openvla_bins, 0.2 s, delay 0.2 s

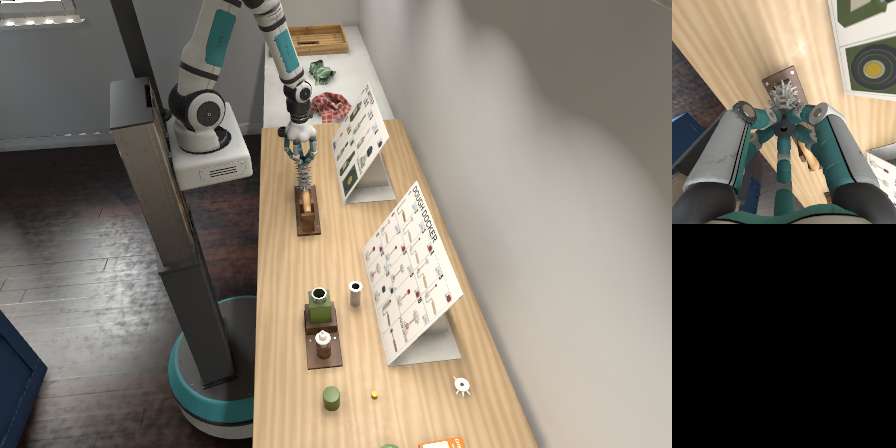R -116 -229 1596, 1 74 67, 31 63 -71, 22, tips 0 -19 145, 18 -6 146, 12 15 146, -11 16 146, -19 -7 146. Base. Camera 1059, -2 -74 -67

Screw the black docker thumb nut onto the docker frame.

128 128 128 129 185 180 40 128 127 128 129 128 128 129 129 128 127 129 128 127 128 128 128 128 128
